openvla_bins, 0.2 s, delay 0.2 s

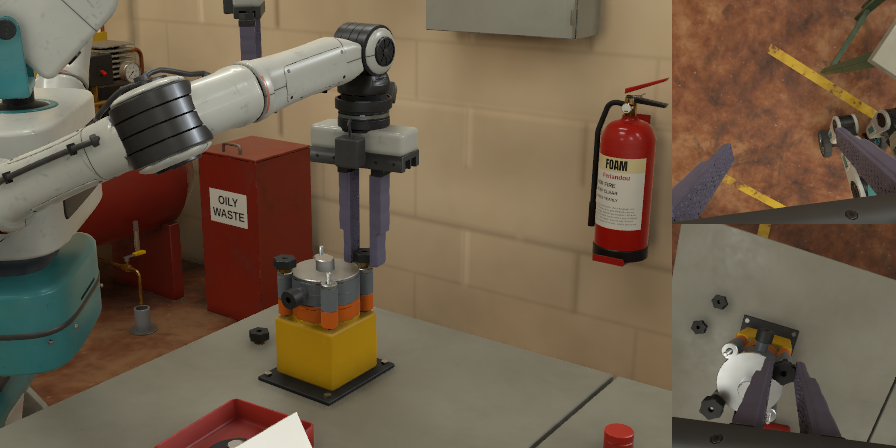R 37 38 1241, 2 95 30, 86 14 -49, 26. L -149 -254 1746, 2 95 30, 1 30 -95, 128. Camera 572, -2 -95 -30

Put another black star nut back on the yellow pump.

128 128 128 130 213 155 0 128 128 128 128 128 128 255
